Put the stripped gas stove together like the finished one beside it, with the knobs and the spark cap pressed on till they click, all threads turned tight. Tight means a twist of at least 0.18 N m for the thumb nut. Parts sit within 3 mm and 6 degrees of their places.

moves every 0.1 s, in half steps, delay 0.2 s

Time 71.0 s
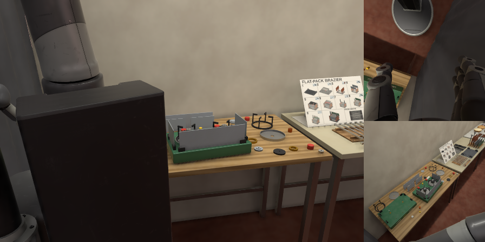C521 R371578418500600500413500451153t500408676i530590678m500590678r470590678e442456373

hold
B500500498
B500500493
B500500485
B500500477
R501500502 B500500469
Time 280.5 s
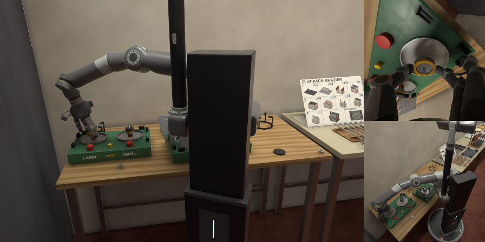C521 R380635572521596520436498577051t500462676i530594676m500536678r470603673e456540533

Rt500499500m500501500r500499500
R500496500t500498500m500502500r500499501
R500488500t500497500m500503500r500496502
R502476499t500496500m500504500r500497502
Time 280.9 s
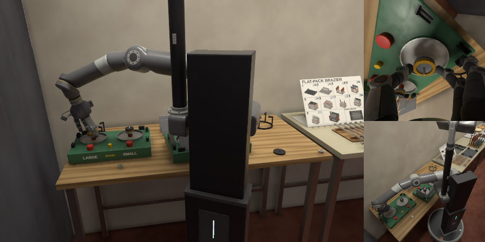C521 R380635572521596520436498577054t500460676i530594676m500538678r470603673e456540533

R502456499t500494500i500514493m500505500r500511493
R502438499i500517491r500515490
R502416499i500521488r500516488
R504406501i500518488r500513490e517448500
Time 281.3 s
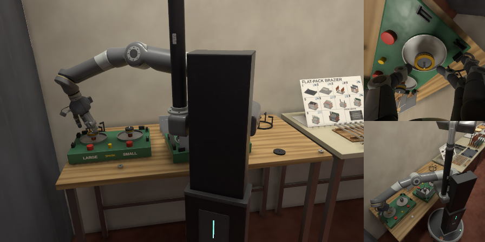C521 R380626572521596520436498577064t500455676i530605671m500543678r470610669e457534532

R525428500500498500500i500513490r500510492e530428513
R550462498i500508493
R562476496498498501500r500503498
R572480494498496501500
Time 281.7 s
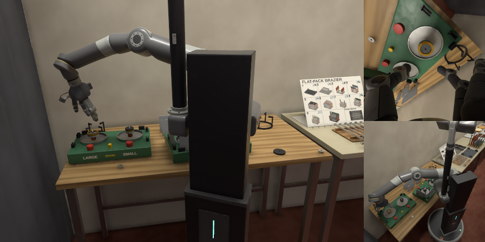C521 R383611572520596520436498577066t500454676i530621660m500543678r470623659e461523534

R587484494498496501500
R598488496496496501500
R605488498496496501500
R608490501496496501500r500501499
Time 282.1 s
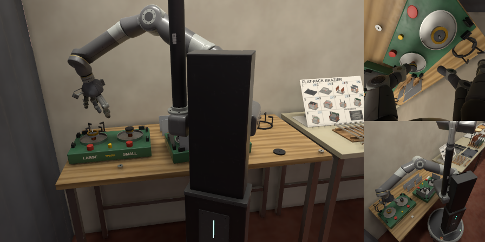C521 R400608571518596520433497575066t500454676i530624657m500543678r470624658e473503538

R608492501496496499500
R609496503497496499500
R608496505498496501500e574448500
R606496508496496501500r500502498
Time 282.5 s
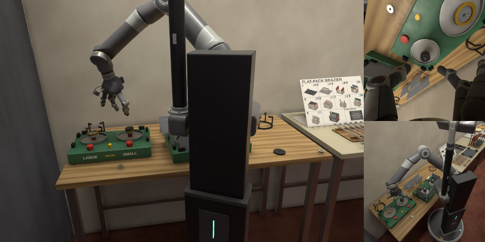C521 R424606571516597519431498572066t500454676i530624657m500543678r470623658e491486539

R608498512496496499500
R608500512496496499500
R606500512496496501500
R606500514498496501500
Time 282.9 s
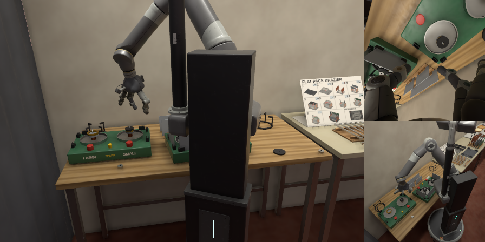C521 R448605573514597518428498570066t500454676i530624657m500543678r470623659e507475538

R606500514498496501500
R604500515498496501500
R606502514498496501500
R606502512496496501500
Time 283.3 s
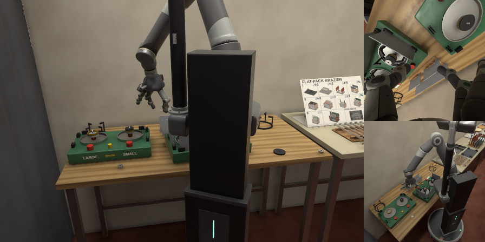C521 R471605576512598517426498567066t500454676i530624657m500543678r470623659e521467533

R606502512496496499500
R608504512497496499500
R607504510498496501500
R608504505498496501500
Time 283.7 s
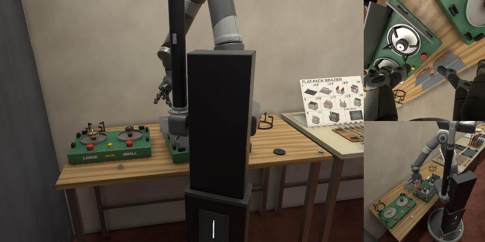C521 R494606578511598515423499564066t500454676i530624657m500543678r470623659e532462526

R607504504498496501500
R606504502498496501500
R606504500498496501500
R606504495496496501500
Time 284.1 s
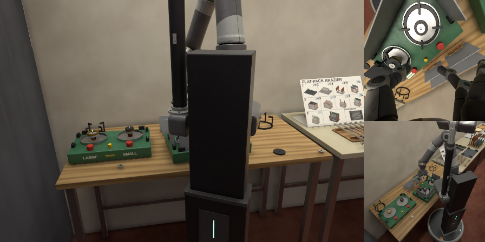C521 R518607579508599514421498561066t500454676i530624657m500543678r470623659e540459520

R606504495496496499500
R606506495497496499500
R606506495498494501500
R607506491498494501500
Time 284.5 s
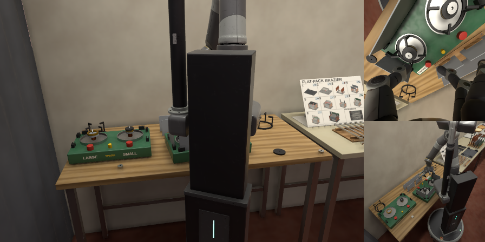C521 R545609578507599512419499558066t500454676i530624657m500543678r470623659e547458515

R605506485497496499500
R604508475497496499500
R602508469498494501500
R600508464498494501500
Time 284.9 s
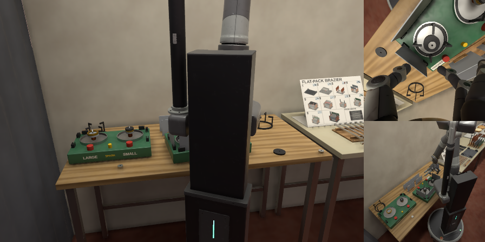C521 R565610576505599510417499556066t500454676i530624657m500543678r470623659e553459515

R599510462497496499500
R599512462497496499500
R600512466497496499500
R601514468496496499500
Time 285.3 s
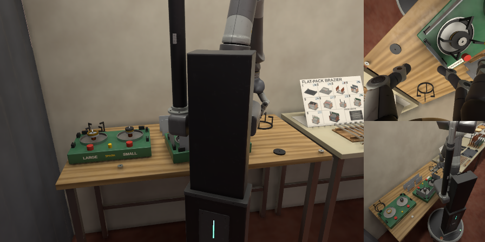C521 R587612567504600509415498552066t500454676i530624657m500543678r470623659e561459514

R599516468496494499500
R600518470
R602520469497496499500
R600524472496494501500
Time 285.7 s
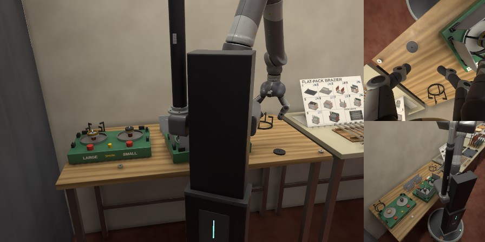C521 R609616560503600507413499549066t500454676i530624657m500543678r470623659e573463514

R599526475
R600528478497496499500
R599532481497496499500
R598536483497496499500
